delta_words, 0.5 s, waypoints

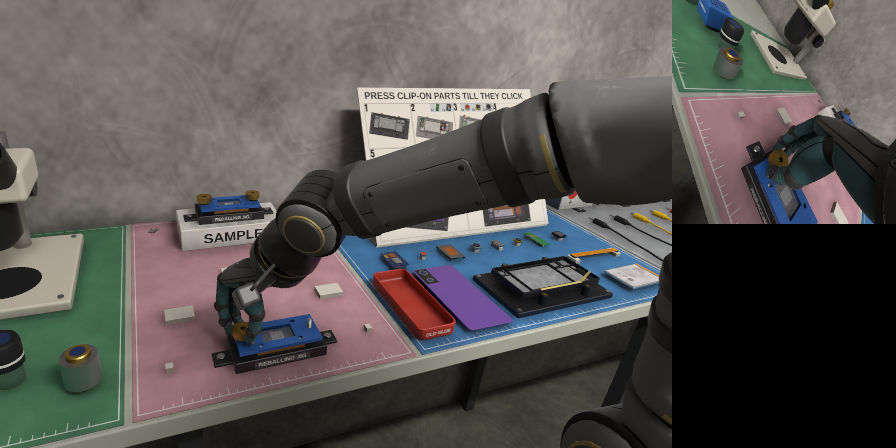R -86 365 449, 0 100 -2, -72 2 70, 18, tips 13 24 104, 21 53 105, 5 56 106. Base. Camera 407, 3 43 90, 100 -7 0

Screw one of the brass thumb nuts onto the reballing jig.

R left 1 away 2 tipaway 1 cw 60 close 15t502510497i498494499m500491497 B500500500
